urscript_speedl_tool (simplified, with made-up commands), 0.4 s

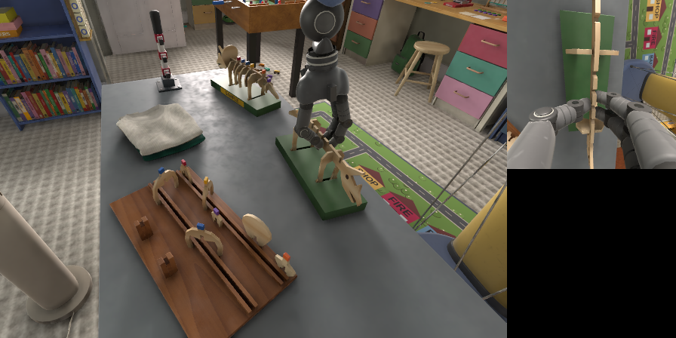R 172 387 531, 18 98 -6, 95 -16 27, 0, tips 0 -10 174, 15 11 177, -15 12 178. Camera 500, 1 67 74, 100 -2 0

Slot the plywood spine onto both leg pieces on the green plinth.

speedl(in_tool([0.000, -0.003, 0.008, 0.02, -0.06, -0.02]), a=5)
rq_move(255)
set_thumb([0.000, 0.000, 0.000])
set_index([0.000, 0.000, 0.000])
set_middle([0.000, 0.003, 0.000])
